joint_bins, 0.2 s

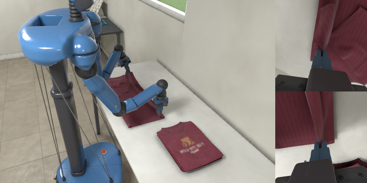R joints -22 21 90 0 -112 -86, 519 -34 63, -1 0 -100, 95 32 0, 4. L joints 48 -5 138 11 -115 -114, 329 438 142, 33 11 -94, -89 -30 -35, 3. Torso joints 662. Base. Camera 228 -1208 1050, 9 82 -56, 99 -10 2

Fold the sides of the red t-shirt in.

128 128 128 128 128 128 4 128 126 128 128 129 127 2 128 128 128 128
